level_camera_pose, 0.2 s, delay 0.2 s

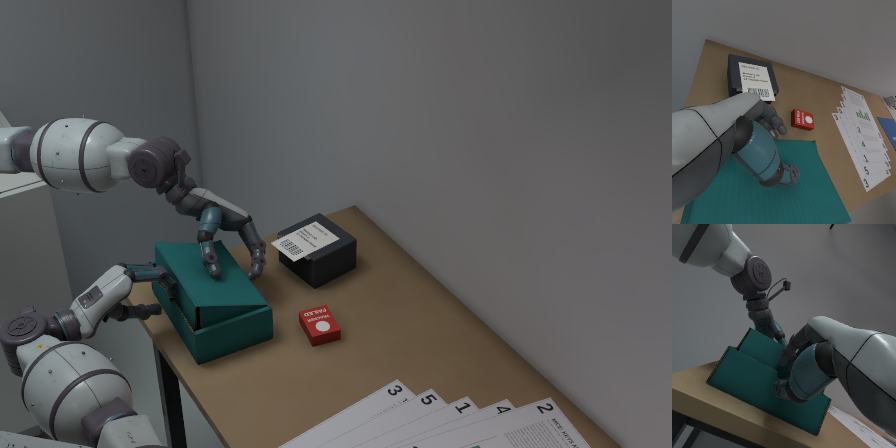R -319 1153 1358, 67 56 48, 48 -83 29, 29, tips 22 32 154, 30 83 155, 6 80 154. L -185 1134 1417, 20 55 -81, -81 -37 -46, 64, tips 23 -16 153, 30 -100 154, 5 -100 154. Base. Camera 1235, 0 59 81, 100 0 0
R420788589567556548548417529029t500500500i500500500m500500500 L454783604520555419419463454064t500500500i500500500m500500500 B500500500

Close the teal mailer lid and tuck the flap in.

R418786588562564545555423532032i499501500m500505501 L452786603529558424415480452065t495502500m500502500
